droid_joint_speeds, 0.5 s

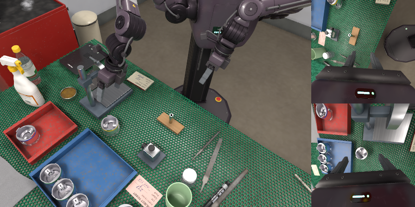R joints -4 134 -6 109 -67 21 61, 406 -513 198, 6 -28 -96, -81 55 -22, 94. L joints 129 9 -101 113 -50 18 -97, 361 -138 206, 13 -37 -92, -83 47 -31, 45. Torso joints 598. Camera 983 -379 852, -61 5 -79, 6 100 1

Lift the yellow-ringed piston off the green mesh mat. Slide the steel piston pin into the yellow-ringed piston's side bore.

[-0.67, -0.08, 0.28, 0.12, 0.14, -0.76, -0.82, 0.15, -0.71, -0.06, -0.17, -0.15, 0.41, -0.91, 0.90, 0.59, 0.004]
